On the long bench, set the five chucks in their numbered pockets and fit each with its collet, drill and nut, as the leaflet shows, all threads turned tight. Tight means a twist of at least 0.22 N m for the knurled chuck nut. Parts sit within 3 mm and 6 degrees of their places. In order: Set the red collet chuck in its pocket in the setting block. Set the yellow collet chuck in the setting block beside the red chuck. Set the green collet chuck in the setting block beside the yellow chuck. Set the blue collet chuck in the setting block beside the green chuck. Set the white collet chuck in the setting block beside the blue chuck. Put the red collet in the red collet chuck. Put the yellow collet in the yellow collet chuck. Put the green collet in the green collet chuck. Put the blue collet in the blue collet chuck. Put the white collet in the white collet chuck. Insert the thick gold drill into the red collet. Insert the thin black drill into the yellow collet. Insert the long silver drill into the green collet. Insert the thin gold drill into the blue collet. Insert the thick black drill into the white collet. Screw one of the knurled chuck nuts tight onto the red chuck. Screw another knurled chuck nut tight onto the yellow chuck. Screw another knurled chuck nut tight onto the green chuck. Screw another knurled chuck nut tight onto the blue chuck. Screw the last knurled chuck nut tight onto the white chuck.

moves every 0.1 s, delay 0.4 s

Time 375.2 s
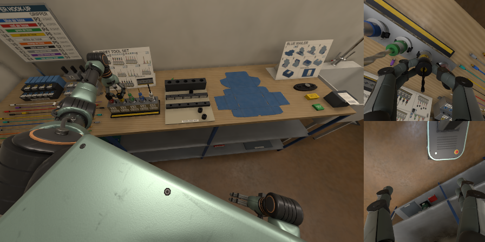C557 R576673246500600501409500542126t500425646i512574647m488574647e551618170 L394643396500600500414500450025t500522645i512480646m488479646e404588317 E524557

hold
hold
hold
hold
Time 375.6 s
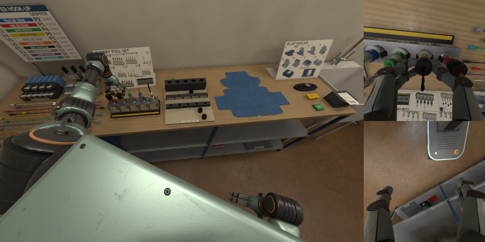C557 R576673246500600501409500542126t500425646i512574647m488574647e551618169 L394643396500600500401500486026t500522645i512479646m488480646e404588317 E524557

Lt500487496i500511497m500510497
Lt500499500i500501500m500501500
Lt500501500i500499500m500499500
Lt500502500i500498500m500497500
L501499498t500502499i500496500m500496500
Lt500506500i500493500m500491500
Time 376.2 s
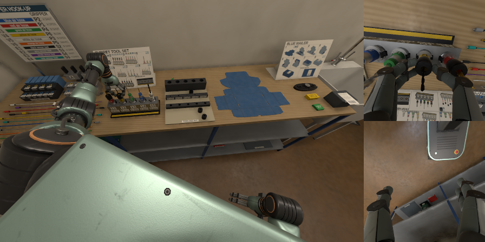C557 R576673246500600501409500542126t500425646i512574647m488574647e551618170 L394643396500600500401501486027t500523645i512479647m488480646e404588317 E524557

Lt500506500m500493500
Lt500504500
Lt500501500
hold
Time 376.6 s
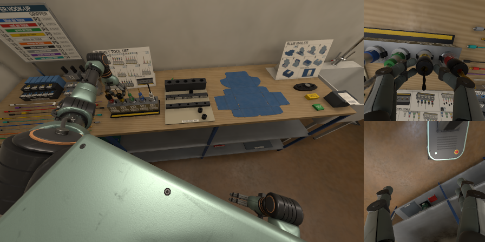C557 R576673246500600501409500542126t500425646i512574647m488574647e551618169 L394644396500600500401501487034t500527645i512475647m488476647e404588317 E524557

L500494498
L500487498
L501476498
L501465499
L498463498
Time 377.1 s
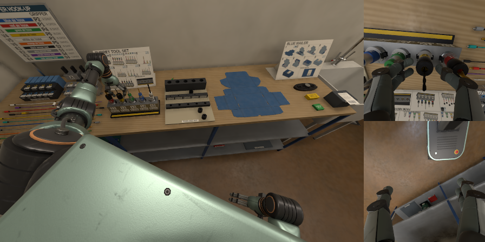C557 R576673245500600501409500542126t500425646i512574647m488574647e551618169 L394644396500600500401501487044t500531645i512470647m488470647e404589317 E524557

L492466497
L483477496
L471490495
L466501495
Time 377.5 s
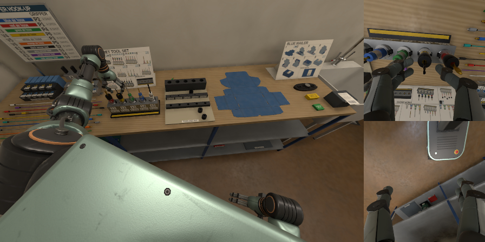C557 R575673245500600501409500542126t500425646i512574647m488574647e551618169 L394633396500600501401500487044t500531645i512470647m488470647e402586317 E524557

L469510496
L479519497
L490526498
L498528498
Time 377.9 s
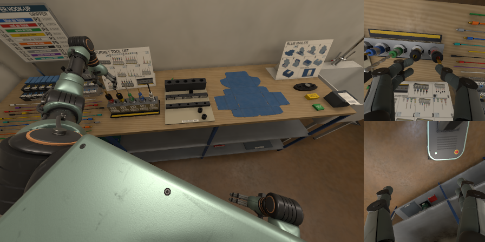C557 R575673245500600501409500542126t500425646i512574647m488574647e551618169 L385626395500600500401501487044t500531645i512470647m488470647e398581317 E524557

L500527498
L500520498
L500512499
L501506499
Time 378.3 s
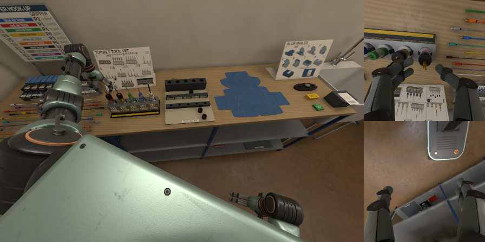C557 R576673246500600501409500542126t500425646i512574647m488574647e551618169 L377635394501600500401501487044t500531645i512470647m488470647e398580318 E524557

hold
L501499498
hold
hold
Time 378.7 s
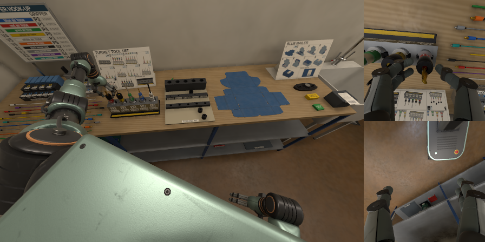C557 R576673245500600501409500542126t500425646i512574647m488574647e551618169 L377643394501600500401501487044t500531645i512470647m488470647e400582318 E524557

hold
Lt500495500i500506500m500505500
hold
Lt500495500m500505500
Lt500495500i500506500m500505500
Lt500500499i500506500m500505500
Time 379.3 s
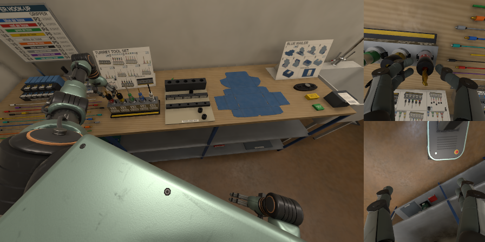C557 R576673245500600501409500542126t500425646i512574647m488574647e551618169 L377643394500600500401501487044t500531645i512470647m488470647e400583318 E524557

Lt500501500i500506500m500505500
Li500502500m500505500
Li500500499m500505500
Li500502500m500501500
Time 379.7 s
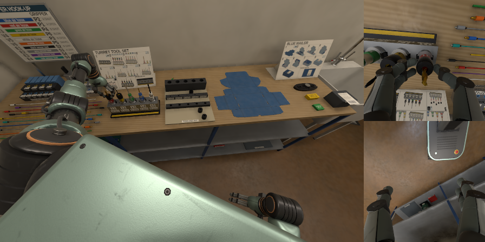C557 R576673245500600501409500542126t500425646i512574647m488574647e551618169 L377643394500600500401500487032t500526646i512478647m488477647e400583318 E524557

Lt500489497i500509497m500506497
Lt500481494i500514495m500512495
Lt500481494i500515495m500514495
Lt500482494i500515495
Lt500482493m500515495
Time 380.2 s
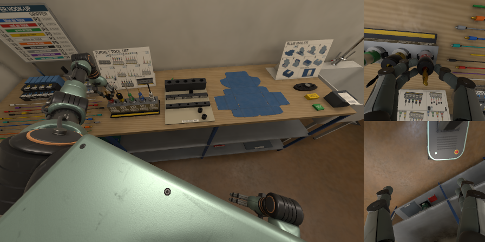C557 R575673245500600501409500542126t500425646i512574647m488574647e551618169 L377643394500600500401501487030t500528646i512480647m488481647e400583318 E524557

Lt500481493i500516494
hold
Lt500480493
L500498499500511500500t500479492i500517494m500516494
L500499499500529501500
L500499499501533501500t500479492i500518493m500517494
L500499498500518500500t500476490i500521491m500517493
L500499497500506500500i500523491
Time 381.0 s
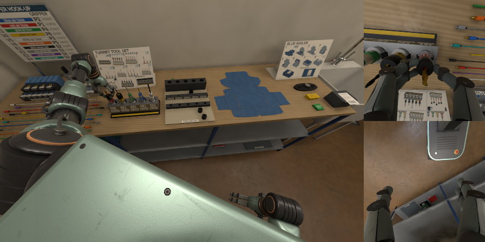C557 R576673245500600501409500542126t500425646i512574647m488574647e551618169 L377644394501600500401501488026t500525645i512482646m488482646e400583318 E524557

Lm500515494
Lt500476490
hold
hold
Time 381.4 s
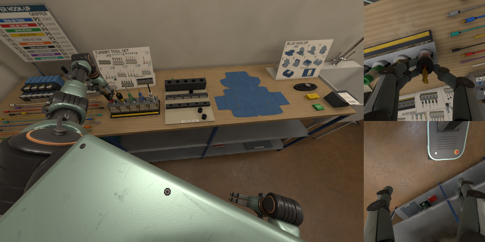C557 R575673245500600501409500542126t500425646i512574647m488574647e551618169 L377643395500600501402500521025t500525645i512480647m488484646e400583318 E524557

hold
Lt500487496i500512496m500507498
Lt500500501i500501500m500501500
Lt500502500i500499500m500499500
Lt500502500i500498500m500497500
Lt500503499i500497500m500496500
Lt500506500i500490500m500489500
